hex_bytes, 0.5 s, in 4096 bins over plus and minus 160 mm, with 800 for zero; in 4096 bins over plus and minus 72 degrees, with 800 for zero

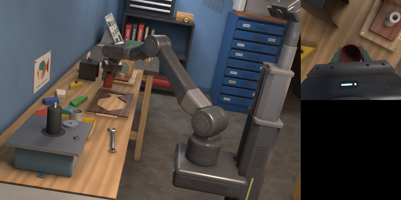R -162 596 1909, -19 92 36, 88 0 47, 53. Base. Camera 648, 5 34 94, 99 -16 0

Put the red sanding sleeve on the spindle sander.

76267F3E683F80577E872800800800
